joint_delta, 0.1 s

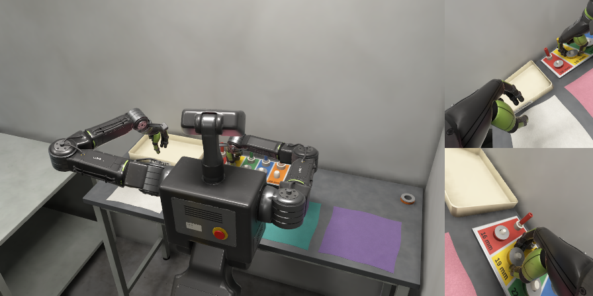R joints 81 1 -92 78 -129 64 -122, 521 143 29, 0 0 -100, 88 47 0, 34, tips 16 21 124, 24 71 126, 6 70 125, -10 43 56, -22 42 51. L joints 47 104 -40 128 83 -58 33, 378 396 161, 0 0 -100, -100 1 0, 29, tips 15 -25 125, 24 -68 125, 6 -69 126, -10 -40 66, -21 -39 60. Torso joints 390. Base. Camera -885 -416 1172, 76 32 -57, 36 -93 -5

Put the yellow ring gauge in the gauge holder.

R495500496499495496503485t502521495i498489498m500491497r500500500l501500500 L500500500500500500500501t500500500i500500500r500500500l500500500 B500500500
